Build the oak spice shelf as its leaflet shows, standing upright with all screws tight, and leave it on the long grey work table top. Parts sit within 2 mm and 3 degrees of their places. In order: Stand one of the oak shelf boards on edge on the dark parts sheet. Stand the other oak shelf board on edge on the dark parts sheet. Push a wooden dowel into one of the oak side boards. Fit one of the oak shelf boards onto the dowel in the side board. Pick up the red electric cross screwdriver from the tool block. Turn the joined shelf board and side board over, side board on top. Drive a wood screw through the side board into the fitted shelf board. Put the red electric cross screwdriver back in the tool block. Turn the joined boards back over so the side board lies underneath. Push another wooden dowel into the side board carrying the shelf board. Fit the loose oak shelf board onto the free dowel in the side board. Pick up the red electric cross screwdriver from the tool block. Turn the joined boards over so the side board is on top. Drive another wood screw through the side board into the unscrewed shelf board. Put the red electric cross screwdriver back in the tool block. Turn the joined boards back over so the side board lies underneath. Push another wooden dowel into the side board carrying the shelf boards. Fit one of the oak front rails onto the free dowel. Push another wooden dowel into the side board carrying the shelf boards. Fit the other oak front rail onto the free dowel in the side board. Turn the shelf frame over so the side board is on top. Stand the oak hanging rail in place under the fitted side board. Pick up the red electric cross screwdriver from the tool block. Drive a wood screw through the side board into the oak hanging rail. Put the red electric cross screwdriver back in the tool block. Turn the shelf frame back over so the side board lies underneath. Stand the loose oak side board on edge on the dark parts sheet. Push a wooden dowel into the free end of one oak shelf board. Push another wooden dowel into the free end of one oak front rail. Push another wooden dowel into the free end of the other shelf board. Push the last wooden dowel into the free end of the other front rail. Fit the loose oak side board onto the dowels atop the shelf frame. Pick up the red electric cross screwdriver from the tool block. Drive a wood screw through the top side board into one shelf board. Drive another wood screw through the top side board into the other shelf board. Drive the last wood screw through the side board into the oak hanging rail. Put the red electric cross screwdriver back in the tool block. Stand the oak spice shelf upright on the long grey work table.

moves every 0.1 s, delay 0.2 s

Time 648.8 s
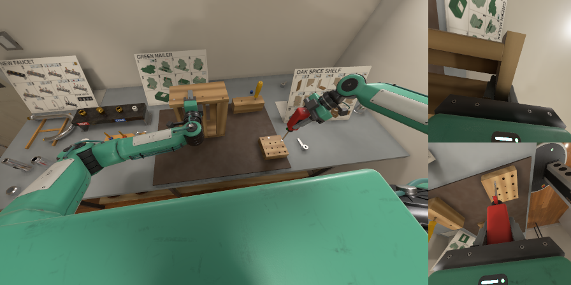C558 R587622354448585499503500400042e659561272 L474605380487500599498400499018e393607299 E491558

R500479499
R499475499
R499475499
R499480498
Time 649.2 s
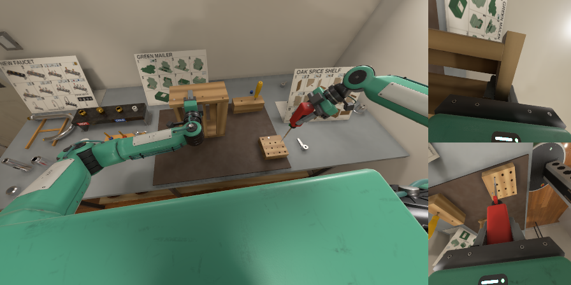C558 R588615354448585499503500400042e659559271 L474605380487500599498400500018e393607299 E491558

R500489498
R500495498
hold
hold
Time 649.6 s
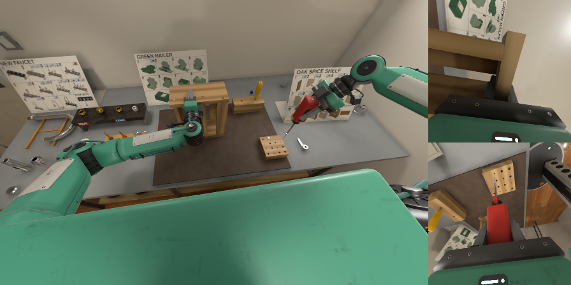C558 R588609354448585499503500400042e659558271 L474605380487500599498400500018e393607299 E491558

R490491492500502500500
R480483485500505500500
R469474478500508499500
R460468476500509499500
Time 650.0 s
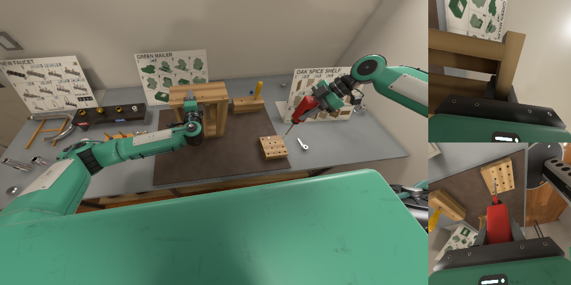C558 R585607352448585500501500400042e659557270 L474605380487500599498400500018e393607299 E491558

R453464484500510499500
R450463494500511500500e490528533
R448463503500511501500e480535551
R448463508500511501500e471534562
